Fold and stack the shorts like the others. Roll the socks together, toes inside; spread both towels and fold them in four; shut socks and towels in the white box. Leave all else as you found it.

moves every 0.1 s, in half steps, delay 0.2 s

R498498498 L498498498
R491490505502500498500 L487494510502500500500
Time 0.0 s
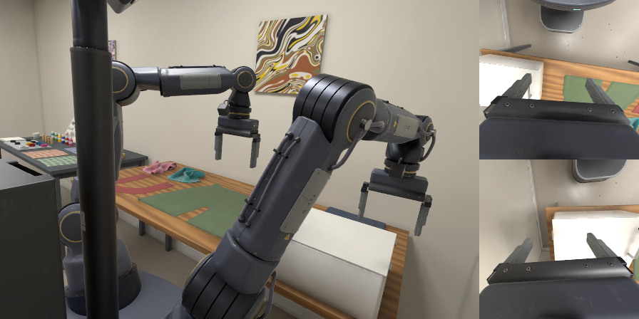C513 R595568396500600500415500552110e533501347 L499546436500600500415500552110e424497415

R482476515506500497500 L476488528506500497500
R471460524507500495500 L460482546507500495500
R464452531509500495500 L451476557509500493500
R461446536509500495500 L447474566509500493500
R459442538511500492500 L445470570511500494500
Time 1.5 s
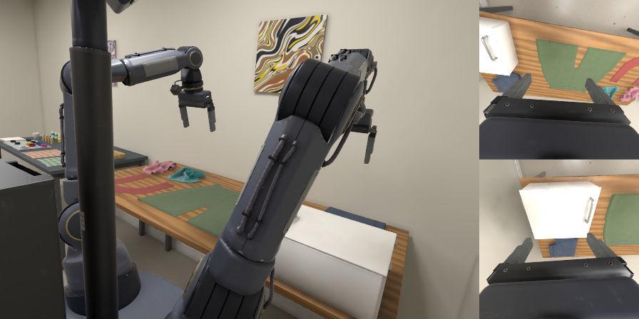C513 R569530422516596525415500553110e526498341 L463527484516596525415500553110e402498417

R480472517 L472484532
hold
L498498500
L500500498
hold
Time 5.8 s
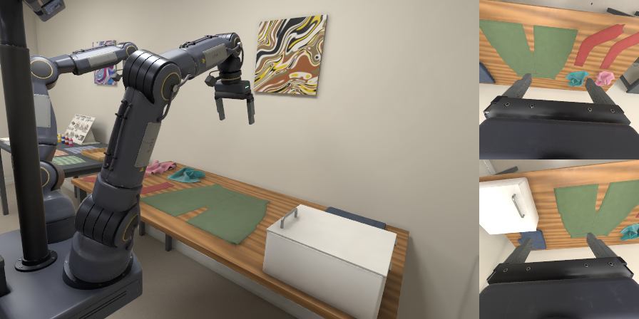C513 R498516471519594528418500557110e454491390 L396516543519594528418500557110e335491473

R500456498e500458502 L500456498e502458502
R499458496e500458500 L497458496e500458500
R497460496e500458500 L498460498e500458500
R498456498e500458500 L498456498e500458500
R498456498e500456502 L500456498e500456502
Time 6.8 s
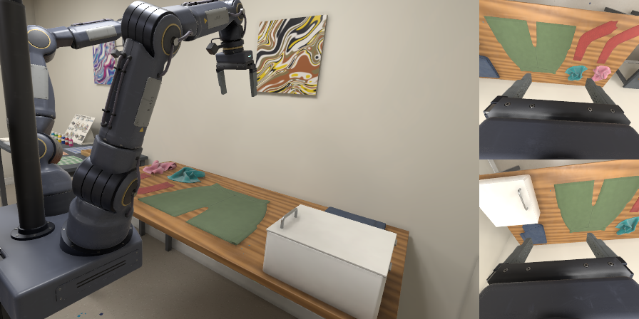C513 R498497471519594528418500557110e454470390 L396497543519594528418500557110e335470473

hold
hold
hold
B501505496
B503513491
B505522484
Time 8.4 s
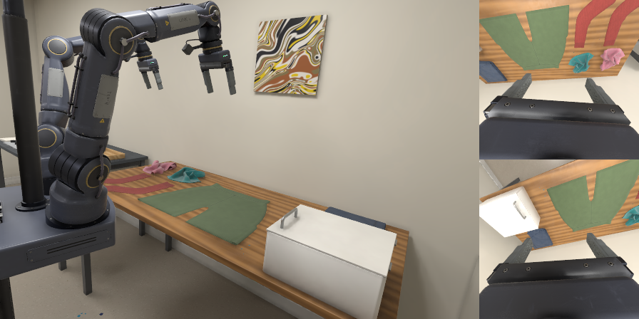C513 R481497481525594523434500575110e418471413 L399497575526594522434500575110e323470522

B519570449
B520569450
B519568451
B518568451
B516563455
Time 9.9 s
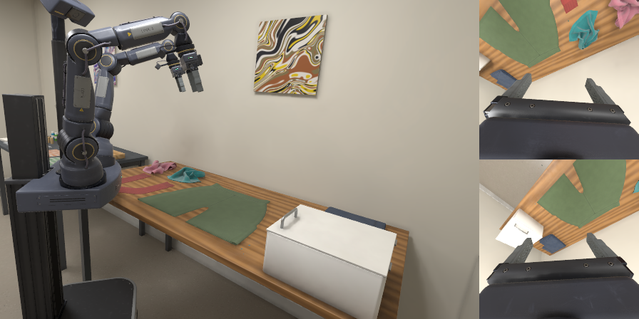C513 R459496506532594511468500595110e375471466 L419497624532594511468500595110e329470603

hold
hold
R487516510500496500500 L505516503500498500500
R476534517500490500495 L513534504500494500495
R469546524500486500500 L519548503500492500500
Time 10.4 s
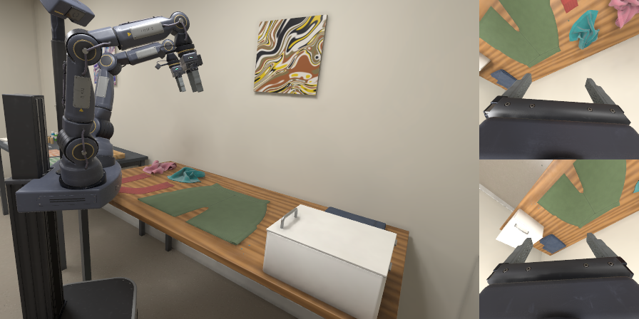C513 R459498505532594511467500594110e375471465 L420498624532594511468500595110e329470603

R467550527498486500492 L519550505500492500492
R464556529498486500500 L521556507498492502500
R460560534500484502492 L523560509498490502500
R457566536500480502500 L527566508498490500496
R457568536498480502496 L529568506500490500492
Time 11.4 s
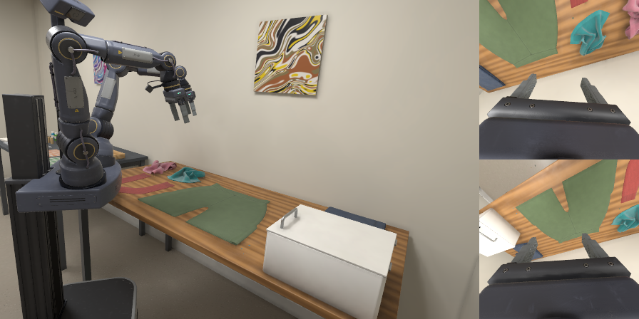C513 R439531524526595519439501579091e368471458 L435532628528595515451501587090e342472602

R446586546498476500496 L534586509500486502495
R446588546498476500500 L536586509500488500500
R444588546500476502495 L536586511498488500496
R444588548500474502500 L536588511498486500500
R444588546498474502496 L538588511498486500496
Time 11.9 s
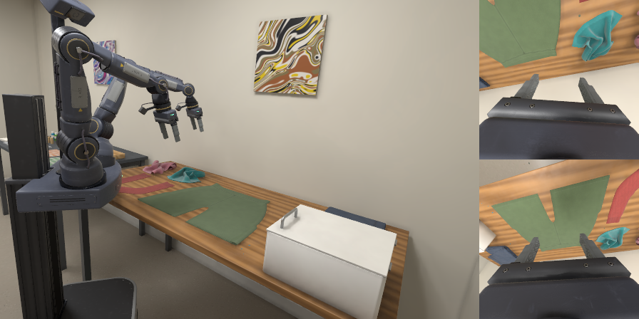C513 R426554536521595522424502565077e372471463 L444554630524595517441500581077e357477602

R446584546498476502500 L536584511500486500500
R446584544500478500496 L536582509500486500495
R446586544500476500500 L536584509500488500500
R448584544500476502496 L536582509500488500496
R448582544498476502500 L534582509498488500500
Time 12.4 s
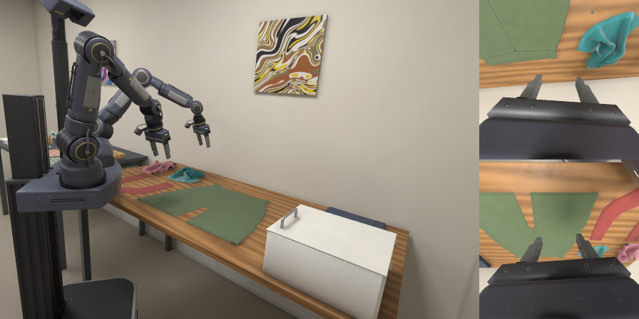C513 R412577548515596525412502547069e381471478 L454577633521596519432501573068e374487602

R451576541498478502496 L531578508498488500497
R453572539500480500500 L529572508500488500500
R455572537500480500497 L529570506500488502497
R456568534500482500500 L527566506500490502500
R458564534500482502497 L525566507500490500497
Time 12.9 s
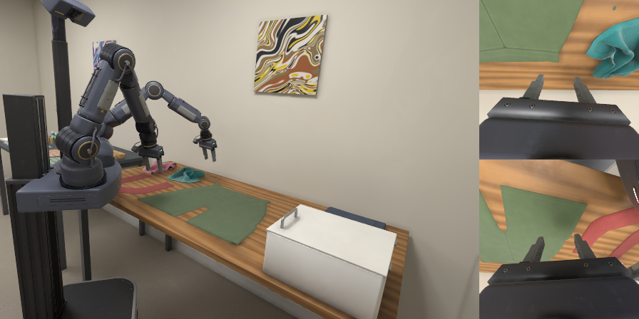C513 R400597559509596526404501528058e388475502 L463597635518596520424500565058e388501602

R462560532500484502500 L525560505500492500500
R465554527498484500500 L523552505500492500500
R471546522498486500500 L519546505500492500500
R472540520500488500500 L515538504500494500500
R483524510 L508524501
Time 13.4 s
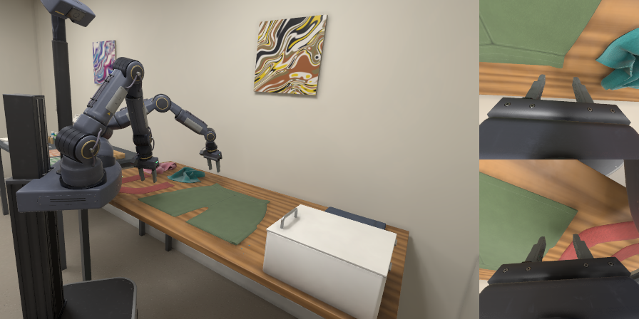C513 R391613568504597525401500514055e387483523 L470613637515597521419500559055e397516602

R492508503500498500497 L504506497500498498497
R498498498500500500497
L500496498500500500500
L498498498
hold
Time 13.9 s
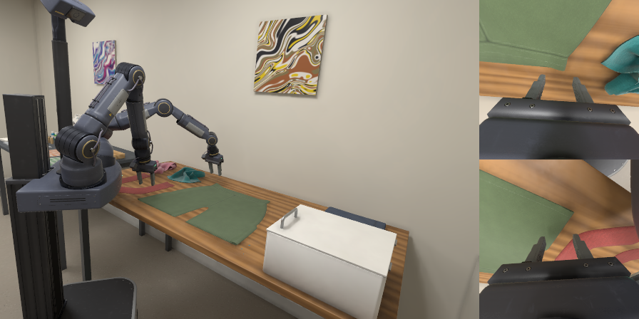C513 R389616569503597525401500511052e385486528 L471616638515597521418500557053e399519602

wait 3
R500500498
L500496498
hold
R500498498
hold
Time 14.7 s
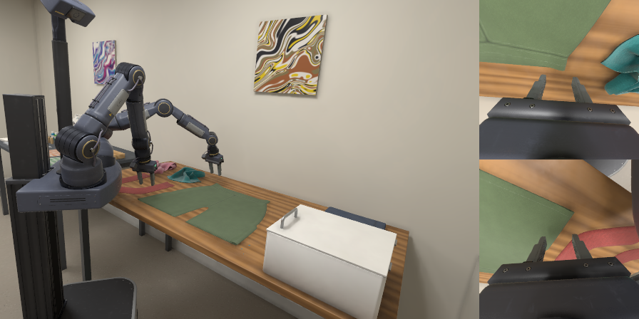C513 R389616569503597525401500511052e386486528 L471616638515597521418500557052e399519602

hold
R497512496 L500512498
R497526496 L501526496
R497538496 L503538495
R498542498 L503538495
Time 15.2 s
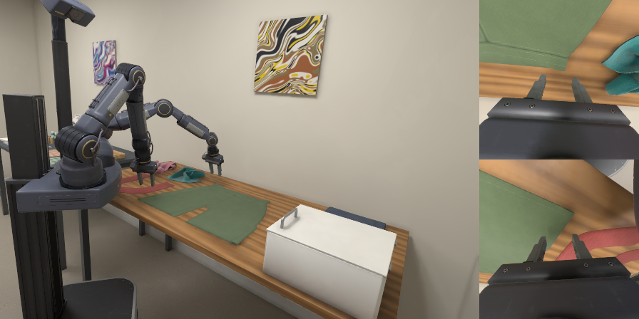C513 R389619569503597525401500511052e385487530 L471619637514597521418500557052e399521602

R497546496 L503544495
R497544496 L503544495
R498538498 L503538495
R500530498 L501530496
R500516498 L502516498
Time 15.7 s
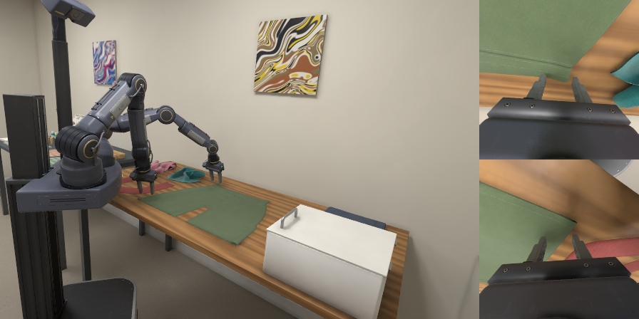C513 R389630569503597525401500511052e383496541 L473630636514597521418500557052e402530602

R497506496
hold
hold
R500504498 L498502498
R500510498 L498508498
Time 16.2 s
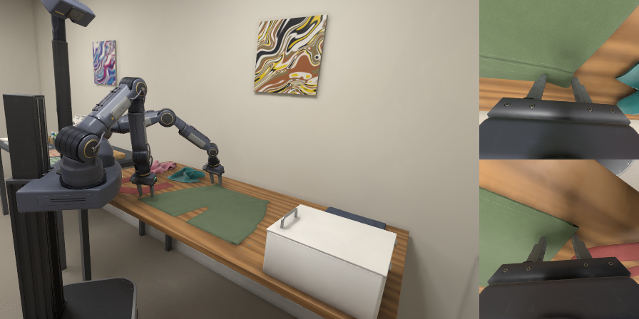C513 R389632569503597525401500511052e382498543 L473632636515597521418500557052e403532602

hold
hold
hold
R498502498 L498502498
R498504498 L500504498
hold
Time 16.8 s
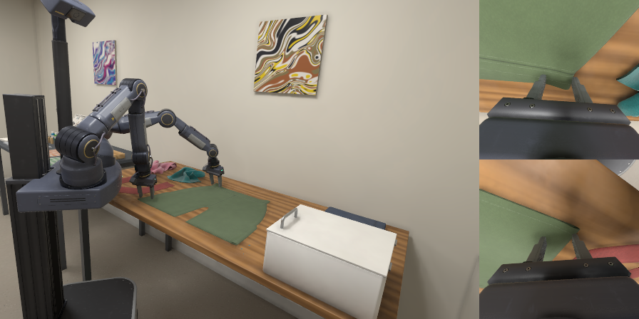C513 R389634568503597525401500511052e382500545 L473634636515597521418500557052e403533602

R500500500
R500500498 L498498498
hold
R498500498
R498502498 L498500498
R498504498 L498502498
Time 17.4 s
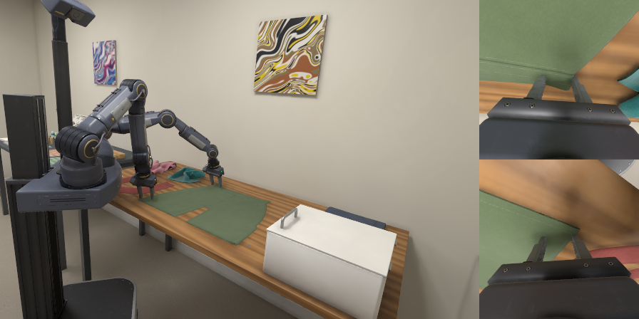C513 R389635569503597525401500511052e382500545 L473635636515597521418500557052e403533602

hold
L500500498
hold
hold
R500502498 L498500498
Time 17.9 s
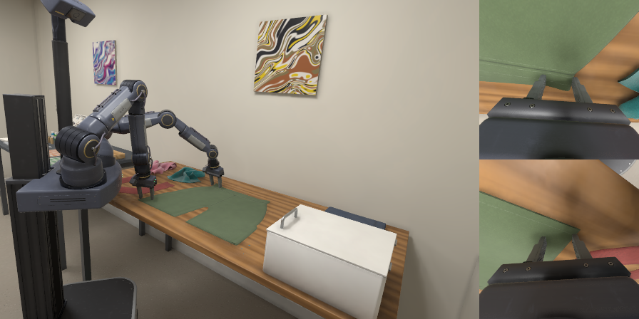C513 R389635569503597525401500511052e382501546 L473635636515597521418500557052e403534602

R500506498 L498502498
hold
L500500498
hold
hold
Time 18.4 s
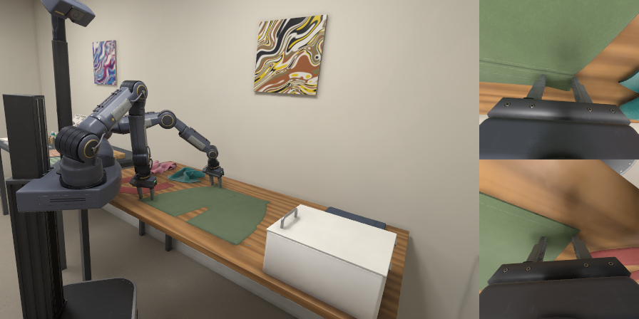C513 R389636569503597525401500511052e382501546 L473636636515597521418500557052e403534602

R498504498 L498502498
R498506498 L498504498
L498504498
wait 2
R500506498500500500494 L500504498500500500494
R502506498500500500490 L499504496500500500490
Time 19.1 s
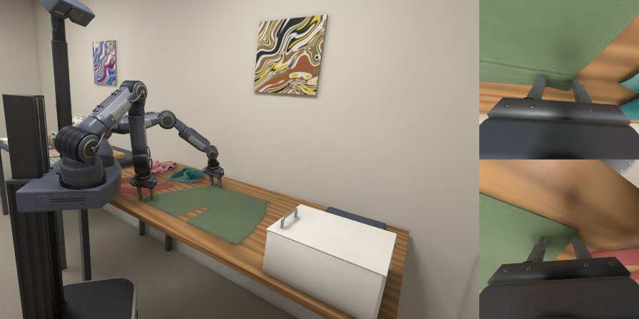C513 R389636569503597525401501511052e381502547 L473636636515597521418500557052e403535603

L501504496
R504506497500500502490 L501504496500500502490
R504504497500500502490 L499504496500500502490
R502504498500500500490 L499504496500500500490
R502506498500500500490 L500504498500500500493
R500504498500500500490 L500504498500500500490
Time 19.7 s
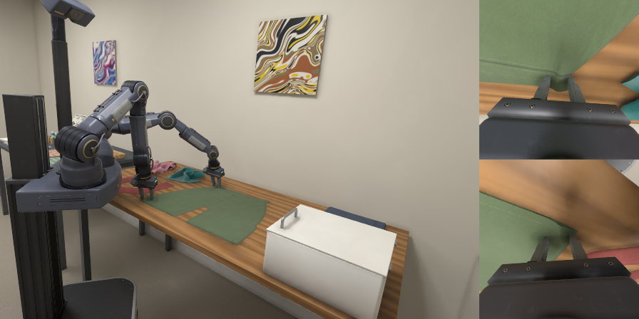C513 R390636568503597526401500511034e383502546 L474636636515597521418501557032e404535602

R502504498
R500504498500500500490 L498504498502500502493
R502504498500500500490 L499504496
R500504498500500500495 L499504496500500500493
R502504498 L499504496500500500500
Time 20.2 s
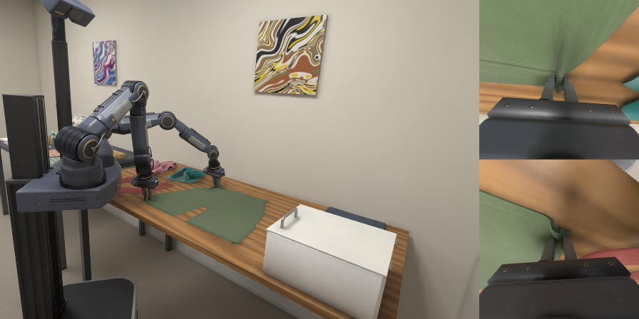C513 R391636569504597526401501511016e383502546 L475636635515597521418500557017e404536602

R502504498500500502495 L500504498500500500496
hold
R501504496 L502504498
hold
R501504496 L501504496
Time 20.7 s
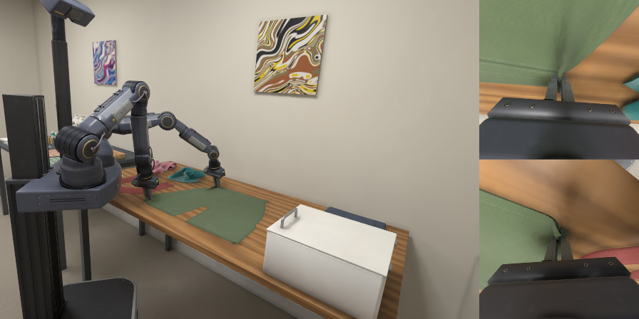C513 R392636569503596526401500511007e385502545 L475636635515597521418500557007e404536602

hold
hold
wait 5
R505490493 L503492495
R511476490 L509480493
R514466488 L513470492
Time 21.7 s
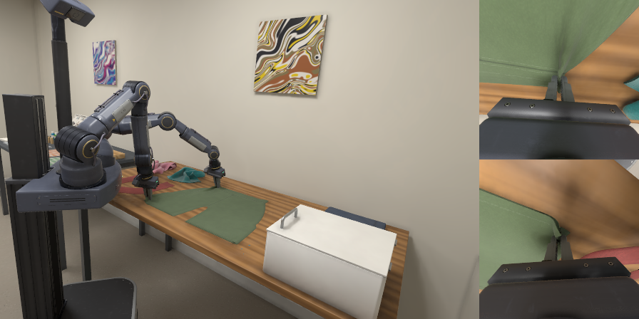C513 R392636568503596526401500511007e386501544 L475636635515597521418500557007e404536601

R512462488 L509468493
R511462488 L507468493
R511464490 L509472491
R507478495 L505480493
R502492498 L502492498
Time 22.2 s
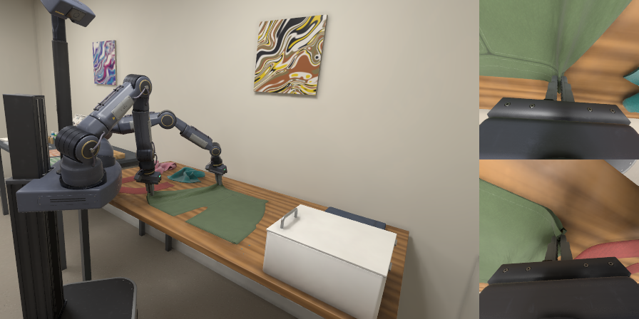C513 R396627566503596526401500511006e391493534 L478629633515597521418500557007e404533600

hold
hold
hold
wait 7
R509484491498504500500 L503492495502500498500
R522466483498508500500 L507486493501500496500
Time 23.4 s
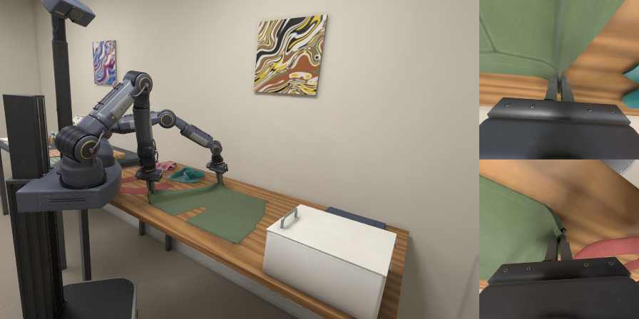C513 R396625566503597526401500511006e392493532 L479628633515597521418500557007e404533600

R531454477500510502500 L512480488503500494500
R537450473498512502500 L514480488503500494500
R542446468499512504500 L516478486503500494500
R546442467499514504500 L516478486503498492500
R550442465499516504500 L518478483503498492500
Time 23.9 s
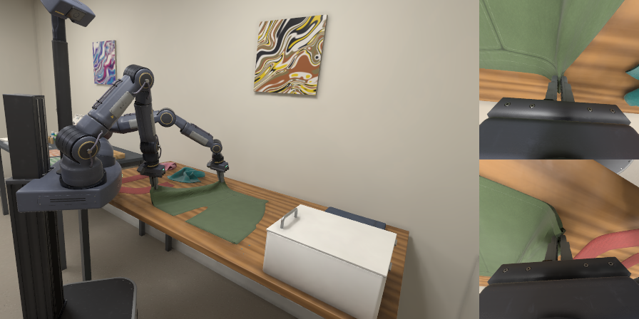C513 R404616561504597524402499519006e400486514 L482624631519596523418503557007e404531598

R553442462498516502500 L520476483503500492500
R557446460498516502500 L522474483503500492500
R563446457499516504500 L522476483503500490500
R563450457497516505500 L524478483503500490500
R564454455497518505500 L524478483503500490500
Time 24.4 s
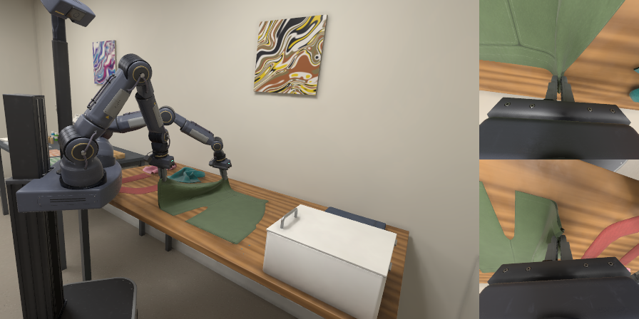C513 R418601551504597523406496532006e403481490 L487619626526593525418507557007e404528594

R562458455498516502500 L522478483505498491500
R564462455498516502500 L522480483505498491500
R564466455498516502500 L522482481503500492500
R562468455499516504500 L522484483503500490500
R557474458499514504500 L520486483503500492500
